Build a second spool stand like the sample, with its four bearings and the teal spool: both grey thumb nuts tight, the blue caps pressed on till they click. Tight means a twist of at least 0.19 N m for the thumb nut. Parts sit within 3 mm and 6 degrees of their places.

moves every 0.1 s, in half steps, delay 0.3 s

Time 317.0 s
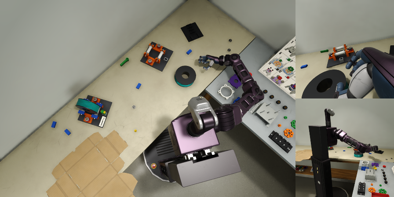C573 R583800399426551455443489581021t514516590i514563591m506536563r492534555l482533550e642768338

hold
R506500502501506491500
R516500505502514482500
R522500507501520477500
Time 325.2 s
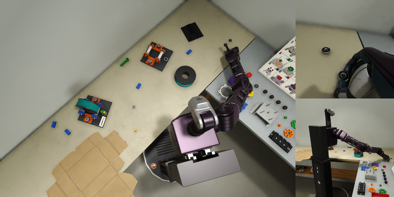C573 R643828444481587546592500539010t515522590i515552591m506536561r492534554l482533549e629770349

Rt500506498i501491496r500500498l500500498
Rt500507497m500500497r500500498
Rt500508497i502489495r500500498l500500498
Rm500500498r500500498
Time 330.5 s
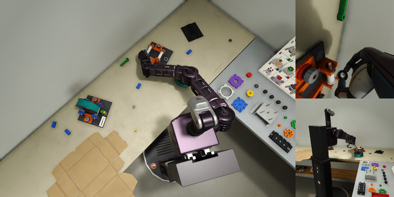C573 R496809425547553570415508552009t514523590i515553592m506537553r492536547l482535543e556763364

hold
hold
hold
hold
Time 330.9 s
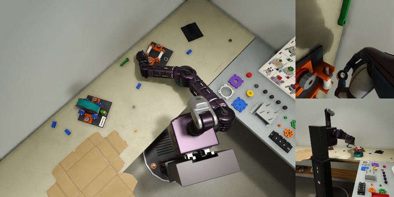C573 R493809424546549574413510548009t514523590i515553592m506537553r492536547l482535543e554763363

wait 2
R498514496507506504500
R493528496513512509500
R492536494515514510500t499503498i501494498
R493534496513512509500
R498528499508506506500t499502498i501495498
R501520503505502503500
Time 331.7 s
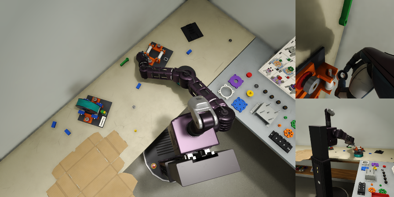C573 R492811424548548574415506552009t514523590i515553592m506537553r492536547l482535543e551766360

R502512501
hold
hold
hold
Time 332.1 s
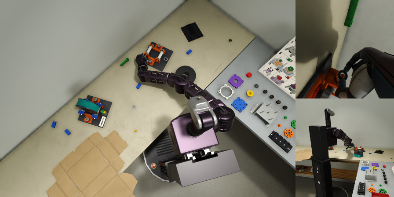C573 R492817425550545574418498557009t514524590i515553592m506537553r492536547l482535543e546769354

hold
R500498500503500499500
R502500501508498498500
R502500501511498498500
R502500504510498499500
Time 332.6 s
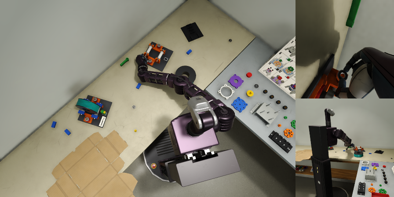C573 R492818424550545574418498557009t514524590i515553592m506537553r492536547l482535543e545770354

R504498505
R504500505503500499500
R504498508
R504498508
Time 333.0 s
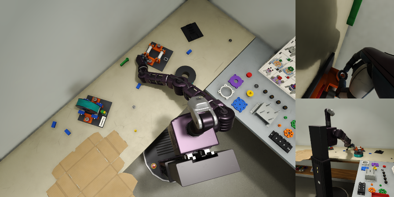C573 R492818426549540578417495555009t514524590i515553592m506537553r492536547l482535543e544771353

R504496508
R504498508
R506498506
hold
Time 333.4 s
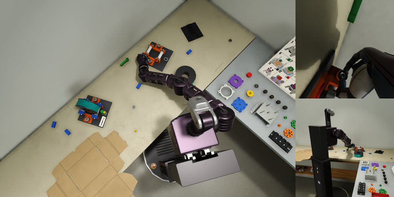C573 R493818427549539578417495555009t514524590i515553592m506537553r492536547l482535543e544771353

R501498498t501504498i501494497
Ri501493497
hold
hold
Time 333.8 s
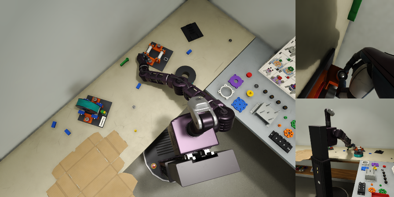C573 R493818428549539578417495555009t514523590i515553592m506537553r492536547l482535543e544770353

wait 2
Rt500502499i501496498
Rt500501500i500499500
Rt500498500i500502500
Rt499496500i499504500
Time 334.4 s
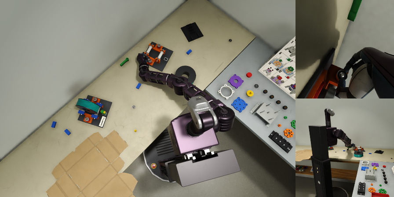C573 R493818428549539578417495555009t514524590i515553592m506537553r492536547l482535543e544770353

Rt499494501i499505500
Rt500497500
Ri500504500
Rt500501499
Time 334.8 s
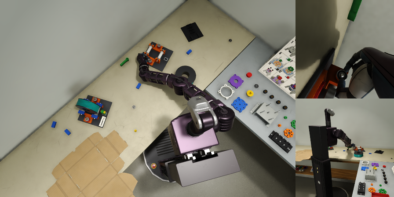C573 R493818428549539578417495555011t514522591i515554592m506537553r492536547l482535543e544770353

R498500496500498500500
R496500488500494500500i500502501
R495498482500492500500m500499502r500500501l500500501
R499496487500494500500i499500500m500500505r500500503l500499503
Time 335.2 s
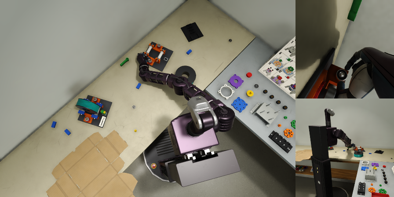C573 R493818428549539578417495555017t514519590i515559591m506537553r492536547l482535543e544770353

Rm500500505r500498505
Rm500500505r500497504l501498503
R498500499m500500505r500498504l501499503
Rr500499504
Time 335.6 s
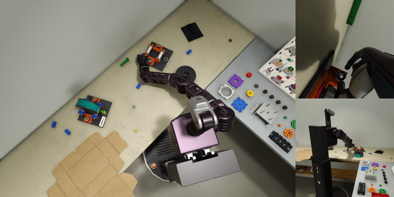C573 R493818426546539580415495552017t514519590i514560592m506537556r492536549l481534545e548771355

Rr500500503l500499502
Rt500502500i500497500l500500502
Rt500510500i501490500
Rt501505499i501495498l500501500
